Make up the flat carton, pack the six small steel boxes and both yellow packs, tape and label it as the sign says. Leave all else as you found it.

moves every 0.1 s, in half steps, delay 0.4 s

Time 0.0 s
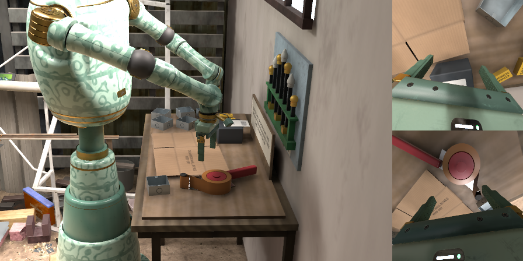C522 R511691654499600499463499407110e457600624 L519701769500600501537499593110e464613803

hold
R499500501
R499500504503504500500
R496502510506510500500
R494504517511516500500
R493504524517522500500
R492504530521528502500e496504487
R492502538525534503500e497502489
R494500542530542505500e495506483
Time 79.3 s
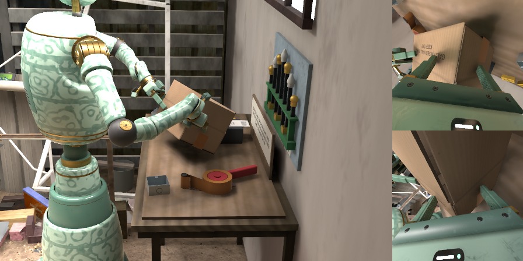C522 R495685701504561579593527475104e434658612 L471685746568561459531527591096e403642832

R491528508 L502524490
R493520510501494499500 L503516492
R493516510 L503514492499504499500
R493514507501494501507 L500512492499504499514
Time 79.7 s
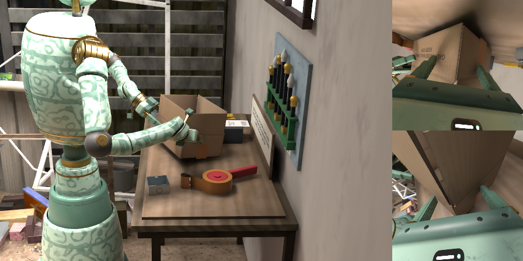C522 R492698699519553583597501477104e419667617 L469699745579553469535502594096e398654826

R493510501 L496506496
R497504489500496500500 L490502507
R499500479 L483500511e490490515
R499500473 L479500512e487490515
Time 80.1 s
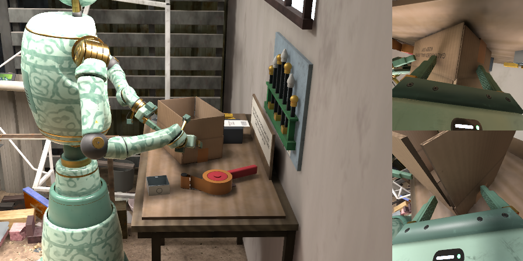C522 R492702699520552583597499477104e418668619 L468703744580552470535500594101e396656825

R498500475 L477500514
R499500479 L481500512
R500500489 L490500507
hold
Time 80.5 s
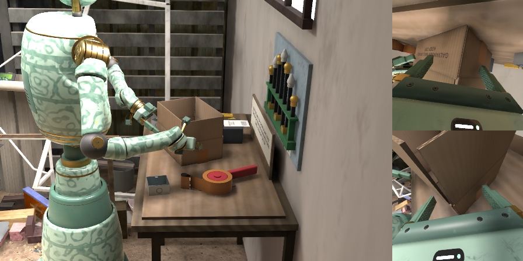C522 R491703696518551584598500479110e417667617 L466703745579552468537500593110e394654827

L500498500
hold
hold
hold
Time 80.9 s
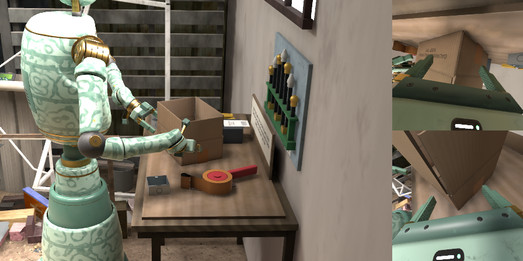C522 R491703693518551584598500480110e417666616 L463703748579552468537500593110e392654829

R497484486496504507500 L484484507503500503500
R495468472488508514500 L469468516504500507460
R494446462480516522500e519444442 L451462539507502513460
R494428462473522529500e534424434 L440464561510502519460
R498414469468526531500e556404434 L437480581511502523471
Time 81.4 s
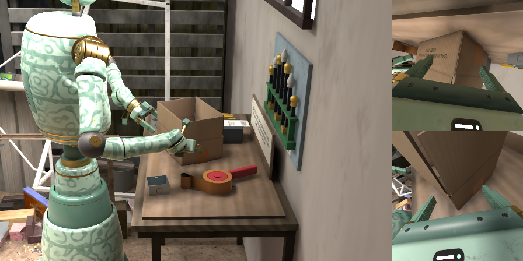C522 R491703693517552584598501479110e417664614 L463703748579552468537500593110e391653830

R500406477466528531500e579390443 L438498594512502524500
R500402483464530529500 L439508598511502523500
R502400484464530529500 L439508598510502524500
R499412484468528528500 L445508590510502521500e436428532
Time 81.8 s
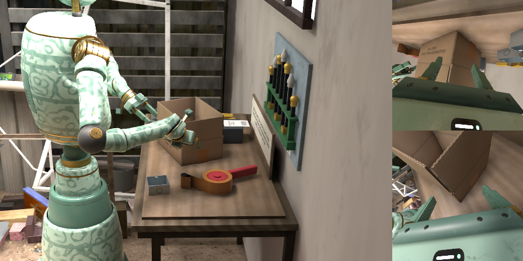C522 R490690685517568571593513465110e424648601 L451695758573562471538498592050e384642841

R497424480473526524500 L454506578508500520500
R496436470471526522500 L455506577510500519500
R485454442466532522500 L448508587510502521500
R473476418461538521500 L441508597511502523500
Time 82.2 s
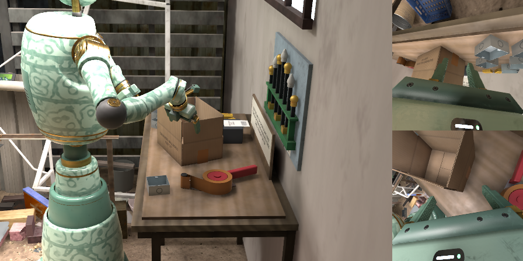C522 R490669680514587547579519441110e445617594 L439696779560576476540498592044e370626850

R465496409466536516500 L438506599511502523500
R462508417470530512500 L439506601511502523500
R466508441477522508500 L439506601511502523500
R475506466486514505500 L439506601511502526500
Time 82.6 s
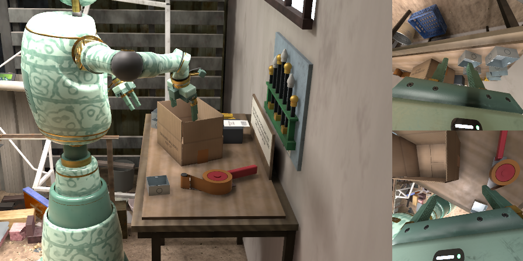C522 R489659673507596526562516423110e449593597 L430698794550584480541497591044e359617852

R486504483 L439506601511502526500
R496500493497500500500 L439504601512502524500
L438504602512502524500
L436506604512502524500
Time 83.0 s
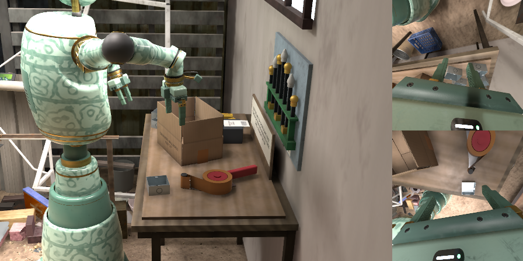C522 R481659656501600502540502409110e443578597 L415699818533594487543497590044e339609849

L436506604512502524500e485500490
L439504604512500524500e490502493
R500500500 L438502602512500524500e499502499
L438502602512502524500e506500503
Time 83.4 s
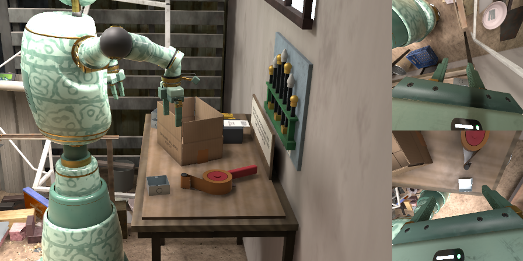C522 R480659654501600500539500408110e443578598 L402700840516599494545498589044e332607847

L438504602512502524500e511502506
L439502604514502526500
L439502604514502526500
L439502601512502524500
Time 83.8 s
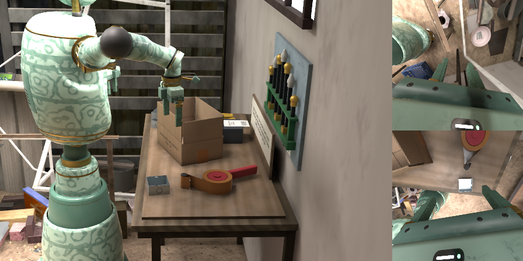C522 R480659654500600500540500408110e443578598 L388701862498600502547499588044e330607846

L442500598514502523500
L449500588512502521500
L459500567510502516500
L474500545507502510500
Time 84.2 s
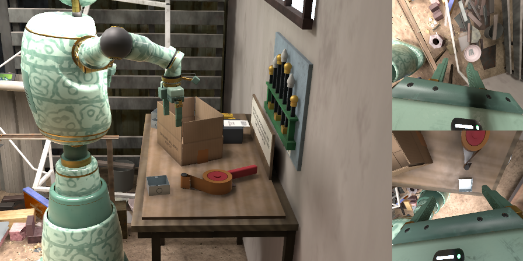C522 R480659654501600500540500408110e443578598 L375702884481598511548500588044e335608848

L488498522
L497498506503500503500
hold
hold
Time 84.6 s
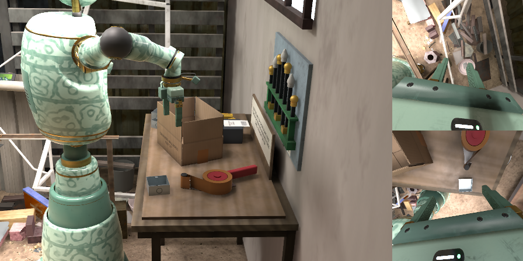C522 R480659654501600500540500408110e443578598 L365702901469593517549501587044e340609850

hold
hold
L500500500 B500498496
B499494487
